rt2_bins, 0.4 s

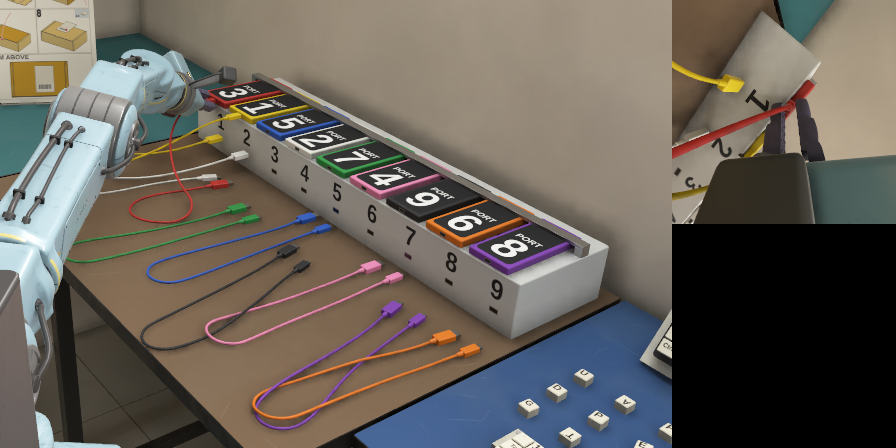R 938 -102 92, 79 -40 -46, 61 47 63, 13. Base. Camera -578 -298 679, 88 -2 -47, 0 -100 6

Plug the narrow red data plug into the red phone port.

0 128 128 128 128 129 129 157 128 128 128
